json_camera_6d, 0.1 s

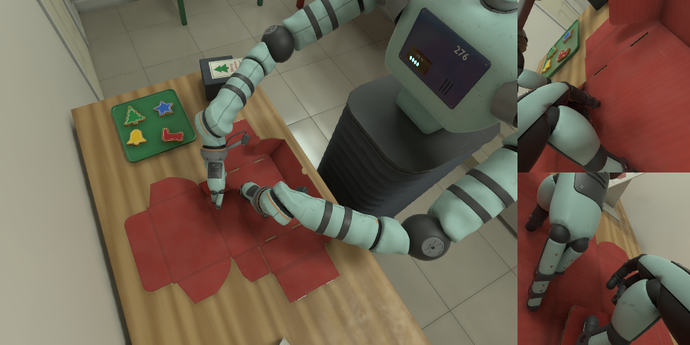R -103 65 791, -5 60 80, -1 80 -60, 27, tips 15 12 91, 13 66 91, 5 36 62. L -17 82 811, -4 49 87, 70 63 -32, 61, tips 13 10 103, 13 -91 103, 5 -36 62. Base. Camera 759, 5 -48 -87
{"right": {"position": [-0.103, 0.065, 0.791], "rotation": [0.999, 0.037, 0.033, -0.010, 0.800, -0.600], "gripper": 0.027, "thumb": [0.015, 0.012, 0.091], "index": [0.013, 0.066, 0.091], "middle": [0.005, 0.036, 0.062]}, "left": {"position": [-0.017, 0.082, 0.811], "rotation": [0.711, -0.596, 0.375, 0.702, 0.634, -0.324], "gripper": 0.061, "thumb": [0.013, 0.010, 0.103], "index": [0.013, -0.091, 0.103], "middle": [0.005, -0.036, 0.062]}, "base": [0.000, 0.000, 0.000]}

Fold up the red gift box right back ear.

{"right": {"position": [-0.103, 0.074, 0.797], "rotation": [0.999, 0.039, 0.033, -0.011, 0.800, -0.600], "gripper": 0.027, "thumb": [0.016, 0.013, 0.090], "index": [0.013, 0.066, 0.091], "middle": [0.005, 0.036, 0.062]}, "left": {"position": [-0.016, 0.089, 0.822], "rotation": [0.708, -0.601, 0.371, 0.704, 0.637, -0.313], "gripper": 0.046, "thumb": [0.017, -0.001, 0.105], "index": [0.014, -0.088, 0.103], "middle": [0.005, -0.036, 0.062]}, "base": [0.000, 0.000, 0.000]}
